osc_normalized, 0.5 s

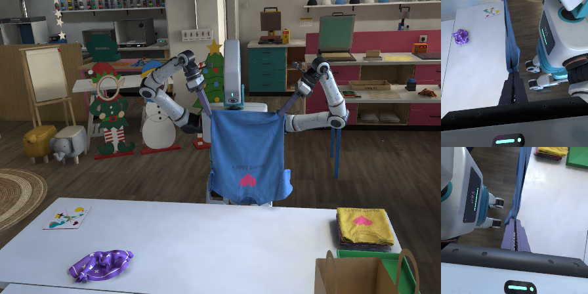R 320 -80 1219, 0 34 -94, 100 0 0, 3. L 319 244 1218, 0 -62 -79, -100 0 0, 3. Base. Camera 2067 277 1725, -92 -16 -35, -16 99 -4

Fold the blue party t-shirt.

[0.000, 0.000, 0.000, 0.000, 0.000, 0.000, 0.91, 0.000, 0.000, 0.000, 0.000, 0.000, 0.000, 0.93, 0.000, 0.000, 0.000]
